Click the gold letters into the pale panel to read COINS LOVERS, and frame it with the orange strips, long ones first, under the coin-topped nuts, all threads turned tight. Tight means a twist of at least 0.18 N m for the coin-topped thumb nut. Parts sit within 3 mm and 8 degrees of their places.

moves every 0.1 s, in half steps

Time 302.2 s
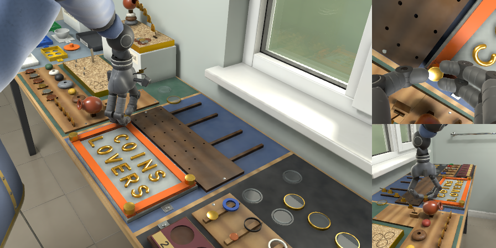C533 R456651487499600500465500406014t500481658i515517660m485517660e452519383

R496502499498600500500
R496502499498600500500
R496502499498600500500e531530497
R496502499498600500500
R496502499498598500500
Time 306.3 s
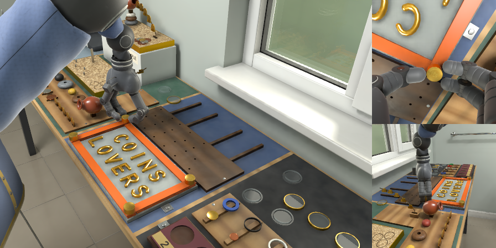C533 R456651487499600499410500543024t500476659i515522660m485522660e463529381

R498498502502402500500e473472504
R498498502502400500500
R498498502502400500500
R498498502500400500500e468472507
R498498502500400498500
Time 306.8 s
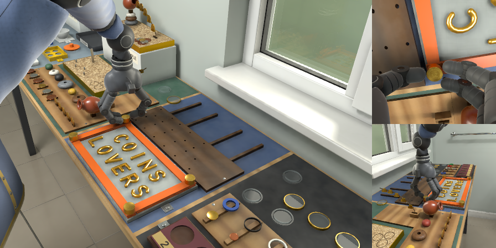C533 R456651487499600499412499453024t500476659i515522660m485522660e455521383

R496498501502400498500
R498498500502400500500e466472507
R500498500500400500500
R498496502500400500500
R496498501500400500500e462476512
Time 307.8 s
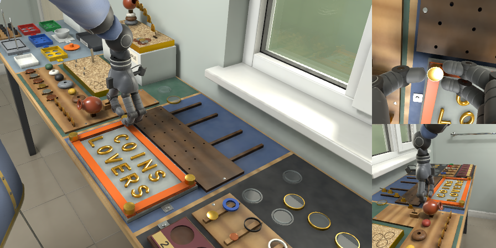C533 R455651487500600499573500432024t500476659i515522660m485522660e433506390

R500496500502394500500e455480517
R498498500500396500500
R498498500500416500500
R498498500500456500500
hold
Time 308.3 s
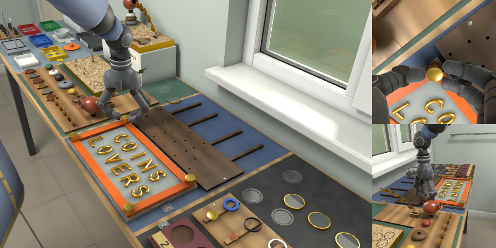C533 R455651487500600499600500494024t500476659i515522660m485522660e423502394

hold
R498498502500504500500t500504500i500496500m500496500
Rt500505500i500495500m500495500e522508491
R498498500500504500500t500505500i500495500m500495500
R500500500500512500500t500499500i500495500m500499500e533512487
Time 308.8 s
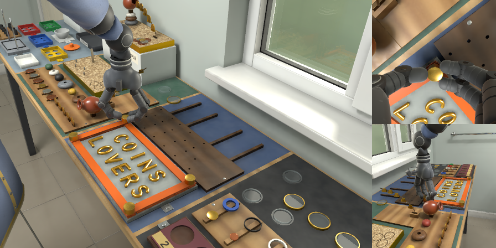C533 R455651487499600500600501491017t500479659i515518660m485518661e426503393

R498500500500546500500i500498500
R500500500500582500500t500503497i500497498m500496498
R498500500500600500500t500508496i500495497m500493497
R498498500498604500500t500511494i500493496m500491496e545524485
R498498500498604500500t500510495
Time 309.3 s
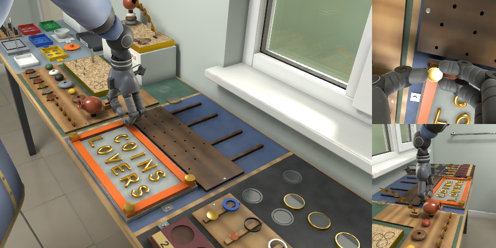C533 R455651487499600500563500422015t500480658i515517660m485518660e438508388

R498498502498604500500t500510496i500491496m500491496e543526487
R498498500500604500500
R498498500500602500500
R496498499498600500500i500491495m500490495e538528490
R496498501498600500500
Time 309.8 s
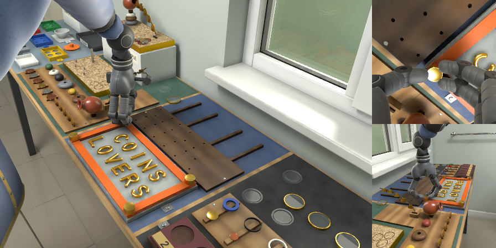C533 R456651487499600500472500404014t500480658i515516661m485517661e449516384

R496498501498600500500
R496498501500600500500e538530492
R496498501500600500500
R496498501498600500500
R498500502498600500500e531532497
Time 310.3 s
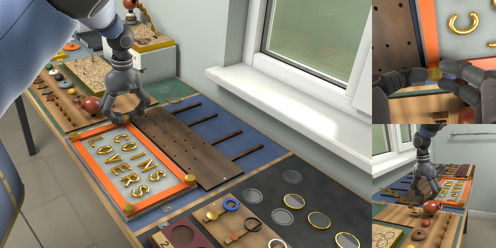C533 R456651487499600500406499466014t500480658i515516660m485517661e459524382

R498500502498598500500
R498500502498598500500
R498500502500594500500e525524498
R498500502500590500500e511510498
R498500502498588500500
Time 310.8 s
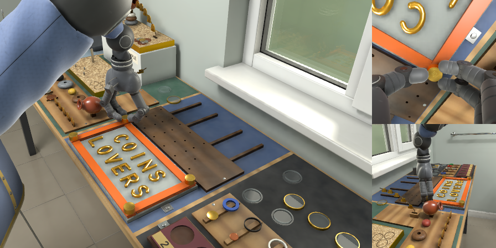C533 R456651487499600500414499551014t500480658i515516660m485517661e465530380

R498498502498592500500
R498500502498596500500e525530498
R498500500498600500500
R498500500498600500500e524530500
R498500500498600500500
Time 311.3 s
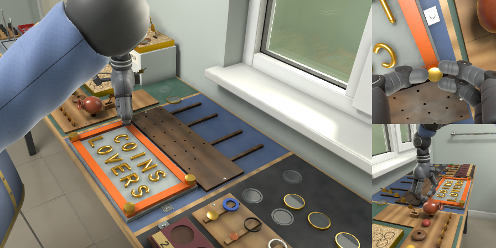C533 R455651487499600500488500599014t500480658i515516660m485518661e471538380

R498500500498600500500
R498500500500598500500e520528499
R498500500500598500500
R498500500498582500500
R498500500498544500500
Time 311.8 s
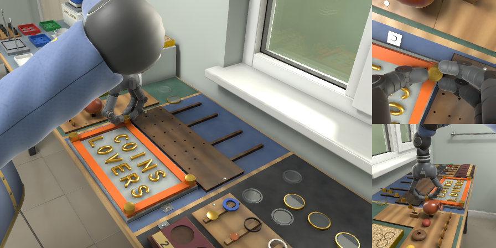C533 R455651487499600500562500579014t500480658i515516660m485518661e476545381

hold
hold
Rt500508497i500492496m500491495e492488497
R498500498500496500500t500503499i500497498m500496498e487478496
R498500498500494500500t500499500i500501500m500501500e484476497
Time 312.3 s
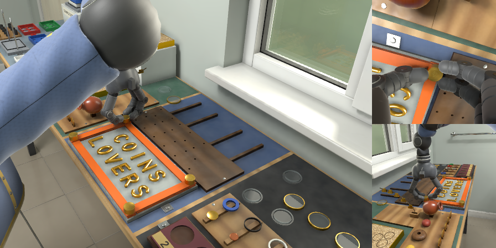C533 R455651487499600500565500576015t500480658i515517660m485518661e475543381

R500500500500486500500t500498500i500502500m500502500e484478497
R500498500500456500500t500497500i500503500m500503500
R500498500500422500500t500496500i500504500m500504500e482474499
R500498500500404500500
R498498502500400500500t500499500i500503500e476470498
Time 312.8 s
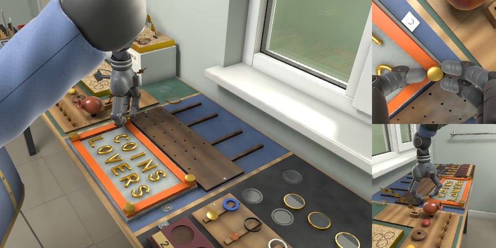C533 R455651487500600500511500599024t500475658i515521660m485522661e470536381

R498498502502404500500
R500496502502412500500t500501500
R500498500500414500500e492490501
R500498502500408500500m500500499
R500498502500402500500
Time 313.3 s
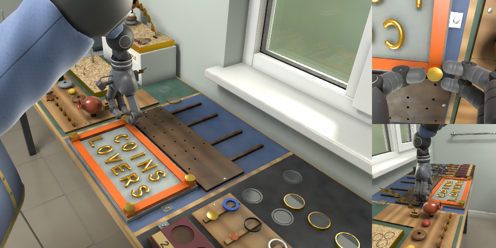C533 R456651487499600500439500579024t500476658i515523661m485522660e465530381

R498498502500402500500e473470504
R498498502500402500500
R497498504502400500500e471470505
R500498502502400500500
R498498502500400500500
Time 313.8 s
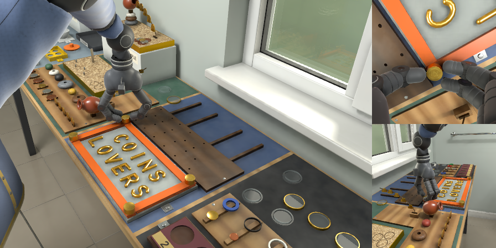C533 R456651487499600500401499488024t500476658i515523661m485522660e457522382

R496498501500400500500e466472509
R498498502502400500500
R498498500502400500500e465472506
R498498500500400500500
R498498502500400500500
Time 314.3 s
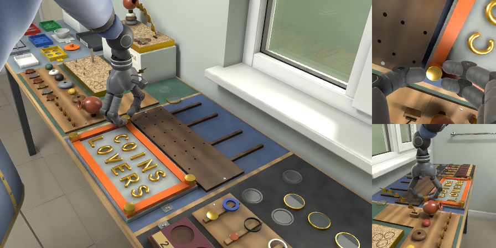C533 R455651487499600499451499413024t500476658i515523661m485522660e446514385

R498498502502400500500e464476510
R498498502502398500500
R496498501502396500500
R498498500502396500500e457476515
R498498500502396500500
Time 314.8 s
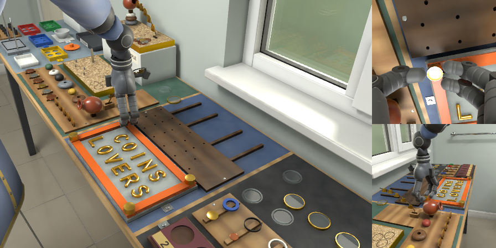C533 R455651487499600500544500410024t500476658i515523661m485522660e435507389

R498498500502396500500
R500498500500396500500
R500496500500396498500e452480522
R498498500502396500500
R496498499502418500500e465488517
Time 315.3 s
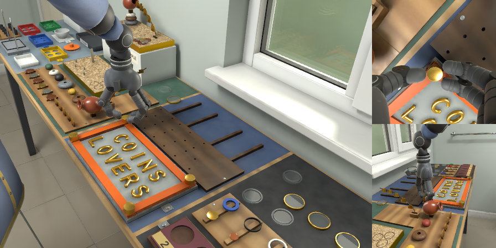C533 R455651487499600500599501486024t500476658i515523661m485522660e423502394

R498498500500460500500
hold
hold
R498498500500504500500t500504500i500495499m500496500e515506492
R498498500t500505500m500495500e524508488
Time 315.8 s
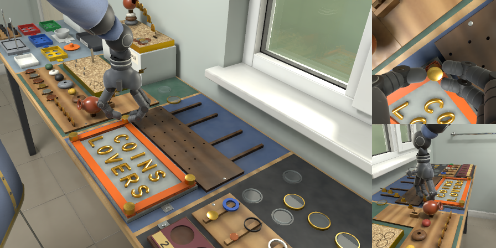C533 R455651487499600500600501495022t500477658i515522660m485522660e421501395

R500498500500504500500i500495499e526510488
R500498500500512500500t500498500i500495500m500495500e528510488
R500500500500546500500t500498500i500495500m500495500
R498500502500582500500i500501500m500499500
R498500502498598500500t500506497i500498498m500498498
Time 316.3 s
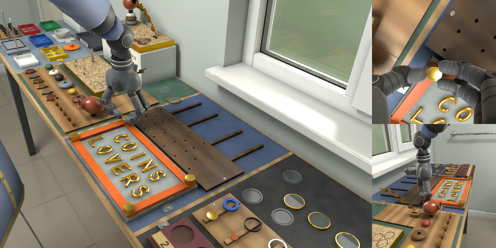C533 R455651487499600500592501462016t500477659i515516660m485516660e430504391

R498498502498604500500t500512494i500494496m500493496e545524485
R498498502500604500500t500515492i500489494m500489494
R498500502500604500500t500513494
R500500500498604500500t500513494i500487494m500487494e542526489
R498500500498602500500
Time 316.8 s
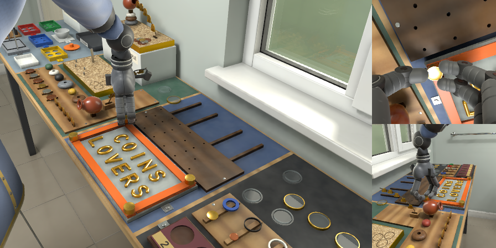C533 R455651487499600500511500401014t500480658i515516660m485516660e442511386

R498500500498600500500
R498500500498600500500e540530492
R498500500498600500500
R498500500498600500500e538530492
R498500500500600500500
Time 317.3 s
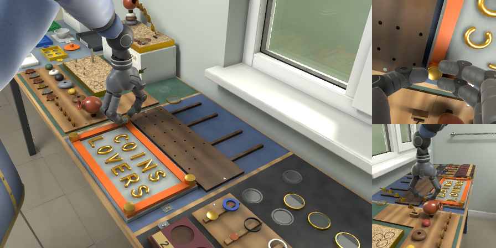C533 R456651487499600500426499433013t500480658i515516660m485516661e452518383

R498500500500600500500e537532494
R498500500498598500500
R498500500498600500500
R498502500500600500500e534534493
R498502500500600500500
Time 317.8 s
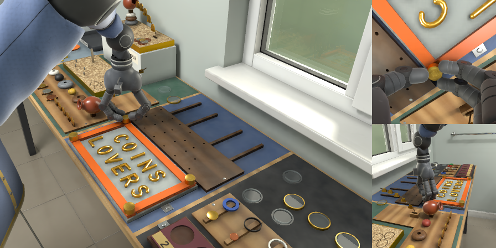C533 R456651487500600500402500520013t500480658i515516660m485516661e461527381

R498500500498600500500
R498500500498596502500e516518499
R498502500500592500500
R498502500500590500500e518520499
R498502500498592500500
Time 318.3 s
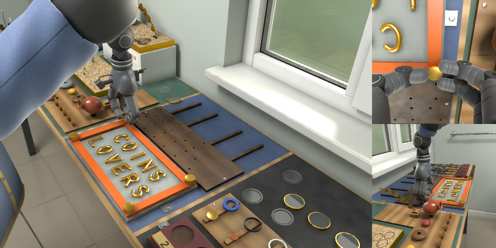C533 R456651487499600500453499588013t500480658i515516661m485516661e467533380

R498502500498596500500
R498502500498584500500i500487492m500487492e523528498
R498502500500568500500
R498502500500558500500
R498502500498552500500
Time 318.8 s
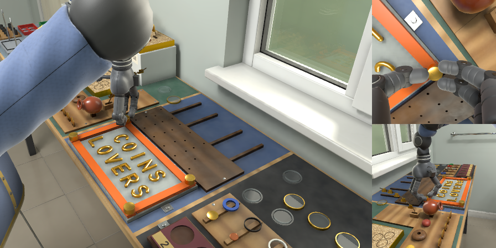C533 R455651487499600500519500598013t500480658i515516660m485517661e472539380

R498502500498540500500e502502502
R500502500500526500500e492490499
R498498502500490500500e506508501
hold
hold
